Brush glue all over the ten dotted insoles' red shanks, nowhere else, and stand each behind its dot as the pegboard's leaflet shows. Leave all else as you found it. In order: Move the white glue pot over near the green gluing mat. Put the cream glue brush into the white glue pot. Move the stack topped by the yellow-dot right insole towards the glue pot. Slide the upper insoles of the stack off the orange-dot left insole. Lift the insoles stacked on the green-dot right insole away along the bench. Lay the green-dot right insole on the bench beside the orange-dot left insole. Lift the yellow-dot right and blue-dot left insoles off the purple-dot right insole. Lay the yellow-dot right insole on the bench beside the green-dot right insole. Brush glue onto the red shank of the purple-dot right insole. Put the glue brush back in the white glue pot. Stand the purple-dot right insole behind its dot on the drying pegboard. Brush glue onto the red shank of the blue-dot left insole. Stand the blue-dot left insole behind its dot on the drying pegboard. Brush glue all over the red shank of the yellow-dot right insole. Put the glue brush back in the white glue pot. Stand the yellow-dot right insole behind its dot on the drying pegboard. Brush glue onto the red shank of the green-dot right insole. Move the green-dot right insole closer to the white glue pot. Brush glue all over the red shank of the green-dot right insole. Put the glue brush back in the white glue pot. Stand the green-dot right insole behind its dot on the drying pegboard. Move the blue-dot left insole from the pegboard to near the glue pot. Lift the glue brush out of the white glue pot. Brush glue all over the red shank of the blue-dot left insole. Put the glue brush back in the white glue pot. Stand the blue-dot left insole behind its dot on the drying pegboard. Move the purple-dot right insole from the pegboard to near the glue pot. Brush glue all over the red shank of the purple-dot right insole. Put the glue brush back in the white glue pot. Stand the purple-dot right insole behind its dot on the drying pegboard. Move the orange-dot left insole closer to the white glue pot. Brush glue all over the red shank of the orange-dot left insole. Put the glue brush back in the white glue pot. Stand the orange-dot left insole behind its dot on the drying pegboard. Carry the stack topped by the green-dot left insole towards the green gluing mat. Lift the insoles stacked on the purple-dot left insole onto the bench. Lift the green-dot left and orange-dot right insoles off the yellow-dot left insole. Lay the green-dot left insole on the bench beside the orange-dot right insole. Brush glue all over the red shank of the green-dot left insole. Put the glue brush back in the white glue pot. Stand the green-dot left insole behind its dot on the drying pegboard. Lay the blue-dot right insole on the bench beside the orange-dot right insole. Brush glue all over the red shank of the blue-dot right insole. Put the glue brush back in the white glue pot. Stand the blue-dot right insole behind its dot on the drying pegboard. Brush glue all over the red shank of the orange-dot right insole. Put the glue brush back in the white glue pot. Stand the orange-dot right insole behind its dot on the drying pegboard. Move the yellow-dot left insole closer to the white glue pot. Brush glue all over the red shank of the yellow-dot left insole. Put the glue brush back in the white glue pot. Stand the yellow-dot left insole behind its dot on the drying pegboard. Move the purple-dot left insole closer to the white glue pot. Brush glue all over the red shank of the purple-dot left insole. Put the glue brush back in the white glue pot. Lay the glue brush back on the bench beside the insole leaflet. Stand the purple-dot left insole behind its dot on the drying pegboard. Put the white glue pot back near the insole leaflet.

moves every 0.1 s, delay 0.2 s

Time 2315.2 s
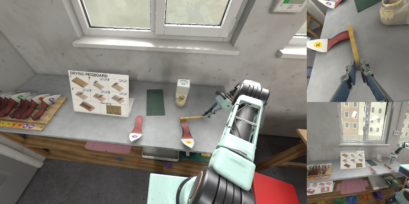C549 R594686376437575479493521598013e593589329 E506549

hold
hold
R502500486501501500500
R503500476
